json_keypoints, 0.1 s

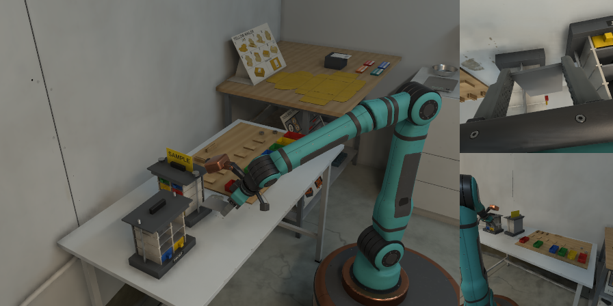R 614 192 148, 55 -18 -81, 30 95 -1, 58. Base. Camera 350 1400 1045, 18 -86 -48, -98 -20 -2
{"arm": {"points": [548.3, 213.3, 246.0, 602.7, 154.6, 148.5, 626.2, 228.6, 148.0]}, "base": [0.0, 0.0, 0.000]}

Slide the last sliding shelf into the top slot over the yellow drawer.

{"arm": {"points": [562.4, 280.6, 253.5, 617.8, 227.6, 155.1, 638.1, 293.2, 155.1]}}
